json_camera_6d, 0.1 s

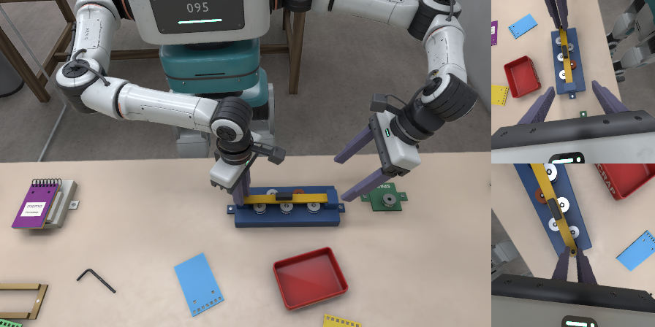R -9 76 761, 5 59 81, -51 71 -49, 17. L 220 29 713, -42 53 74, 2 -81 59, 90. Base. Camera 730, -5 -59 -81
{"right": {"position": [-0.009, 0.076, 0.761], "rotation": [0.861, 0.382, -0.335, -0.505, 0.713, -0.486], "gripper": 0.017}, "left": {"position": [0.220, 0.029, 0.713], "rotation": [-0.906, -0.261, -0.333, 0.016, -0.808, 0.588], "gripper": 0.090}, "base": [0.000, 0.000, 0.000]}

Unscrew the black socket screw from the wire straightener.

{"right": {"position": [-0.010, 0.077, 0.761], "rotation": [0.806, 0.452, -0.383, -0.590, 0.671, -0.450], "gripper": 0.024}, "left": {"position": [0.220, 0.029, 0.713], "rotation": [-0.906, -0.261, -0.333, 0.016, -0.808, 0.588], "gripper": 0.090}, "base": [0.000, 0.000, 0.000]}
